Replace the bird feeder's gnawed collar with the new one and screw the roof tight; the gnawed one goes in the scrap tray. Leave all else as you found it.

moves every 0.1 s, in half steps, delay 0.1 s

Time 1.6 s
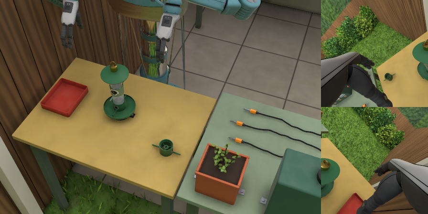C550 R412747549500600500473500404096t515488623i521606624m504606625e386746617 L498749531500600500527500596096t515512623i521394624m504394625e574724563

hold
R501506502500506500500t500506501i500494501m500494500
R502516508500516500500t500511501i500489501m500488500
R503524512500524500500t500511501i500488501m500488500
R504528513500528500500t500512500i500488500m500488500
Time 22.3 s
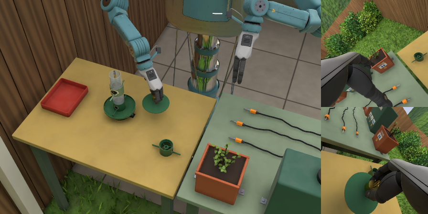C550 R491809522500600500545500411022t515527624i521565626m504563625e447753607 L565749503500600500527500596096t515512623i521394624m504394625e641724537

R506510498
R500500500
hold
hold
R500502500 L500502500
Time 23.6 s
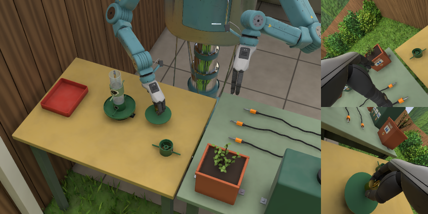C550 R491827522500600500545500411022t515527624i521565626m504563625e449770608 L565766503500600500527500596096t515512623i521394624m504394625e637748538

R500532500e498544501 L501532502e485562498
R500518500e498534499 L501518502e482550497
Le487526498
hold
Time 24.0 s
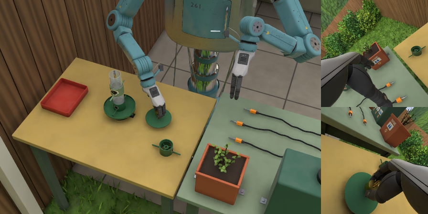C550 R491831522500600500545500411022t515527624i521565626m504563625e448777608 L565770503500600500526500596096t515512623i521394624m504394625e634758538

hold
hold
hold
R500508500501500498500
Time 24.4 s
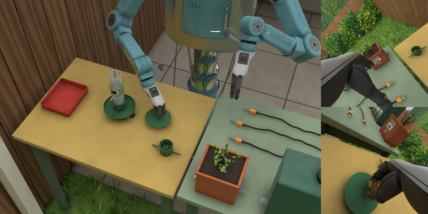C550 R491831522500600500545500411022t515527624i521565626m504563625e448777608 L565770503500600500527500596096t515512623i521394624m504394625e634758538

R499514498
R499512498501500498500
R499508498501500498500
hold
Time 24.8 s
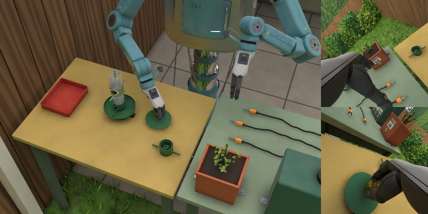C550 R491834522502600501545500411022t515527624i521565626m504563625e449777607 L565770503500600500527500596096t515512623i521394624m504394625e634758538

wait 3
R499504502t503519494i499486495m500494498
Rt501507499i500495499m500498500
Rt500499500i500501500m500501500
R500504500t500499500i500501500m500501500
Rt500499500i500502500m500502500
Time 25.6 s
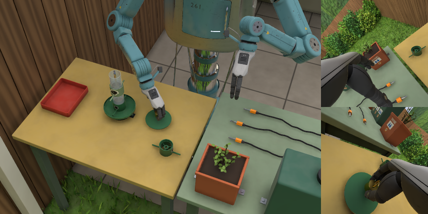C550 R491834522502600501545500411025t515525624i521566626m504564625e449777607 L565770504500600500527500596096t515512623i521394624m504394625e634758538

R500500500t500498500i500502500m500503500
R500480500t500495500i500506500m500507500
R500454500t500490500i500511500m500512500
R500436500t500487500i500514500m500516501
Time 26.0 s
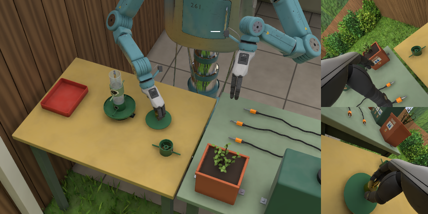C550 R491829522502600501545500411037t515520624i521573626m504571625e448776607 L565770503500600500527500596096t515512623i521394624m504394625e634758538

R498428501t500486500i500515500m500516501
R494422502m500511500
R487418506t500495500
R474416518
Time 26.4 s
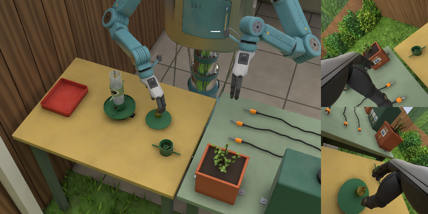C550 R490813523502600501545500411065t515507625i522587626m504587625e443772606 L565770503500600500527500596096t515512623i521394624m504394625e634758538

R456416527
R445420532
R441424534
R437428533
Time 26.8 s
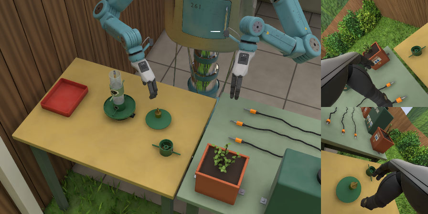C550 R479796529502600501545500411066t515506625i522587626m504587625e432763611 L565770503500600500527500596096t515512623i521394624m504394625e634758538

R433430534501498502500
R428434531
R422442525
R416458514501500502500
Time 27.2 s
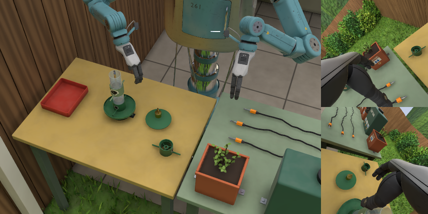C550 R464782535501600500546500411066t515506625i522587626m504587625e423751619 L565770504500600500527500596096t515512623i521394624m504394625e634758538

R416474503
R430492497
R452504493
R476508495
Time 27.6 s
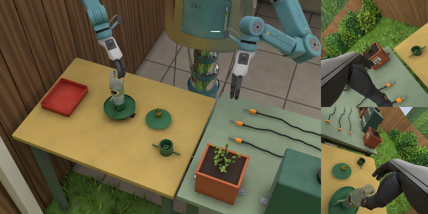C550 R449779535500600501546500411066t515506625i521587626m504587625e420745623 L565770503500600500527500596096t515512623i521394624m504394625e634758538

hold
hold
hold
R500512500498498501500t500505500i500497500m500495500
R500524500
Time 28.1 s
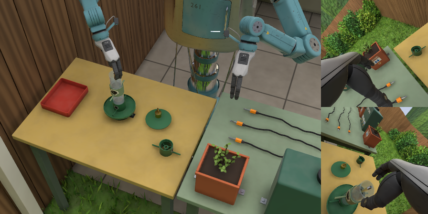C550 R448780535500600500546500411066t515506625i521587626m504587625e420745624 L565770503500600500527500596096t515512623i521394624m504394625e634758538

R500534500t500505500m500495500
R500540500t500504500i500497500m500495500
R500534500t500504500i500497500m500495500
R500522500t500504500i500496500m500495500
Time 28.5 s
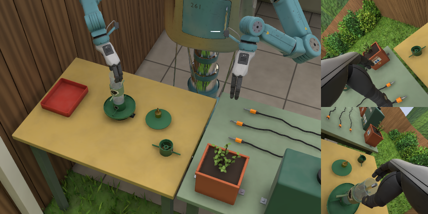C550 R448787535500600500547500412055t515512625i521583626m504581625e421748625 L565770503500600500527500596096t515512623i521394624m504394625e634758538

R500510500t500504500i500496500m500495500
R500504500t500504500i500495500m500495500
Rt500504500i500495500m500495500
Rt500499500i500494500m500501500
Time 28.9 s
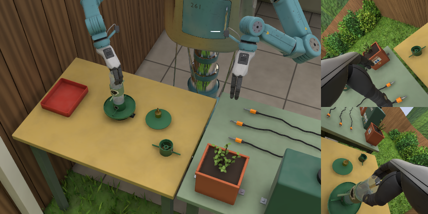C550 R448789535500600500547500412047t515515625i521579626m504576625e421748625 L565770503500600500527500596096t515512623i521394624m504394625e634758538

Ri500493500m500501500
Rt500503499i500498499m500498499
Rt500510499i499496499m500496499
Rt501516498i499494498m500494499
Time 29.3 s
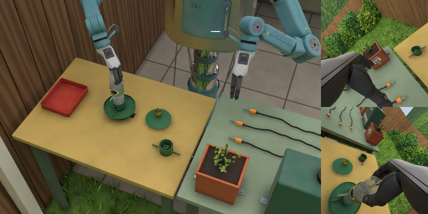C550 R448789535500600500547500412046t515514624i522575626m504575625e421748625 L565770503500600500527500596096t515512623i521394624m504394625e634758538

Ri499492498
R500486500t501514498i500491499
R500464500i500491499m500495499
R499442498
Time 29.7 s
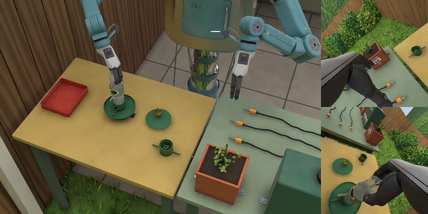C550 R448787535500600500547500412043t515516624i521575625m504574625e421747625 L565770503500600500527500596096t515512623i521394624m504394625e634758538

R500426500
R500416500
R500418500
R498432499
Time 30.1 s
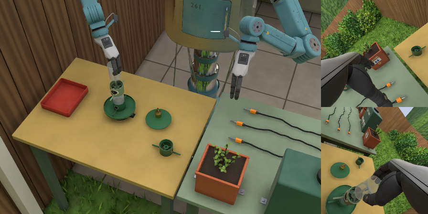C550 R448771535500600500547500411043t515516624i521575626m504574625e419742621 L565770503500600500527500596096t515512623i521394624m504394625e634758538

R491452498
R473476493
R444494487
R426520482
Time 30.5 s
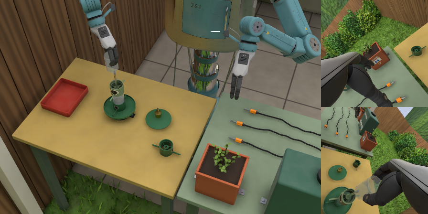C550 R444763534500600500547500412043t515516624i521575626m504574625e418740619 L565770503500600500527500596096t515512623i521394624m504394625e634758538

R424550480
R435576483501500502500
R446590486
R457598489
